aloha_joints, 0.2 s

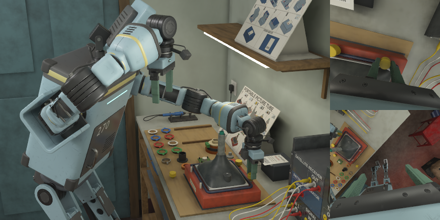R joints 148 37 -84 96 -56 113 -113, 403 -182 526, 0 0 -100, 0 -100 0, 110. L joints 93 15 -75 46 -109 85 63, 644 178 93, 1 0 -100, 54 -84 1, 29. Torso joints 452. Base. Camera 844 -1352 926, -33 88 -34, 94 34 -2
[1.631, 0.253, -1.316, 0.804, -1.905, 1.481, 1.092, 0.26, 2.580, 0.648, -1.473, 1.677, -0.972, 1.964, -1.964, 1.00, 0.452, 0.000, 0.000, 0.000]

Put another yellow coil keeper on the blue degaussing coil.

[1.631, 0.243, -1.316, 0.783, -1.906, 1.476, 1.082, 0.00, 2.579, 0.648, -1.473, 1.676, -0.972, 1.964, -1.964, 1.00, 0.452, 0.000, 0.000, 0.000]
